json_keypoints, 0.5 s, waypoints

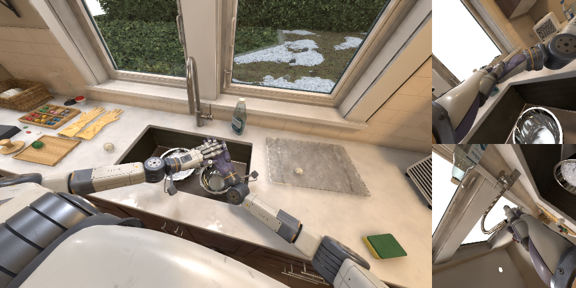R 498 170 1127, 30 36 88, 56 68 -47, 29, tips 56 104 74, 27 143 97, 5 153 102, -18 144 99, -39 121 88. L 441 200 1006, 46 -37 -81, -62 51 -59, 31, tips 56 -104 75, 27 -143 98, 5 -156 99, -18 -145 97, -39 -121 88. Base. Head 22 48. Camera 122 31 1549, 62 25 -74, 38 -93 0
{"right": {"points": [462.7, 126.2, 1020.7, 484.6, 153.0, 1138.3, 512.1, 186.7, 1115.1], "thumb": [55.7, 104.0, 74.3], "index": [26.7, 143.2, 96.7], "middle": [5.0, 153.5, 102.2], "ring": [-17.8, 143.7, 99.3], "little": [-39.5, 120.9, 87.8]}, "left": {"points": [385.6, 244.8, 1103.1, 425.0, 212.8, 991.5, 456.5, 186.9, 1021.5], "thumb": [55.9, -103.7, 74.7], "index": [26.8, -142.6, 98.4], "middle": [4.9, -156.0, 99.2], "ring": [-17.6, -145.3, 97.4], "little": [-39.1, -120.8, 88.1]}, "base": [0.0, 0.0, 0.000], "head": [0.385, 0.839]}

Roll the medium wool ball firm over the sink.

{"right": {"points": [463.5, 125.3, 1022.0, 485.6, 151.8, 1139.6, 513.3, 185.8, 1116.3], "thumb": [55.3, 103.3, 75.4], "index": [26.6, 143.3, 96.6], "middle": [4.0, 153.5, 102.2], "ring": [-18.1, 145.3, 95.9], "little": [-40.0, 122.9, 85.0]}, "left": {"points": [415.6, 234.4, 1102.0, 455.0, 202.1, 990.6, 485.7, 177.1, 1019.5], "thumb": [55.1, -104.0, 74.9], "index": [26.7, -144.6, 96.3], "middle": [4.7, -153.2, 102.9], "ring": [-17.5, -143.8, 98.4], "little": [-39.8, -122.3, 84.8]}, "base": [-0.1, 0.5, 0.000]}
